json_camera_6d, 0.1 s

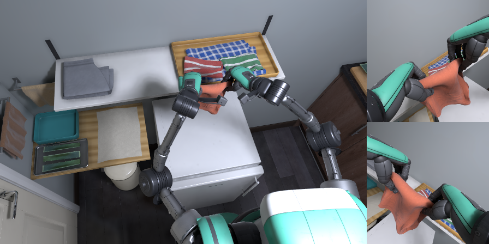R 154 -133 933, -37 24 90, -37 -92 9, 2, tips 15 37 125, 22 55 127, 3 53 126, -12 47 122, -28 48 109. L 52 -119 919, 16 14 98, 1 99 -15, 4, tips 14 -31 125, 19 -50 125, 4 -49 127, -12 -47 122, -28 -62 109. Base. Camera 1360, 4 -47 -88
{"right": {"position": [0.154, -0.133, 0.933], "rotation": [-0.853, 0.298, -0.429, -0.370, -0.924, 0.092], "gripper": 0.002, "thumb": [0.015, 0.037, 0.125], "index": [0.022, 0.055, 0.127], "middle": [0.003, 0.053, 0.126], "ring": [-0.012, 0.047, 0.122], "little": [-0.028, 0.048, 0.109]}, "left": {"position": [0.052, -0.119, 0.919], "rotation": [0.986, -0.033, -0.161, 0.009, 0.989, -0.148], "gripper": 0.004, "thumb": [0.014, -0.031, 0.125], "index": [0.019, -0.050, 0.125], "middle": [0.004, -0.049, 0.127], "ring": [-0.012, -0.047, 0.122], "little": [-0.028, -0.062, 0.109]}, "base": [0.000, 0.000, 0.000]}

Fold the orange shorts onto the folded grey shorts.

{"right": {"position": [0.165, -0.154, 0.927], "rotation": [-0.851, 0.315, -0.421, -0.363, -0.931, 0.038], "gripper": 0.000, "thumb": [0.018, 0.062, 0.115], "index": [0.020, 0.038, 0.120], "middle": [0.004, 0.045, 0.122], "ring": [-0.012, 0.047, 0.122], "little": [-0.028, 0.048, 0.109]}, "left": {"position": [0.064, -0.139, 0.912], "rotation": [0.988, -0.016, -0.152, 0.002, 0.996, -0.094], "gripper": 0.000, "thumb": [0.017, -0.055, 0.116], "index": [0.020, -0.038, 0.121], "middle": [0.005, -0.041, 0.123], "ring": [-0.012, -0.046, 0.121], "little": [-0.027, -0.062, 0.109]}, "base": [0.000, 0.000, 0.000]}
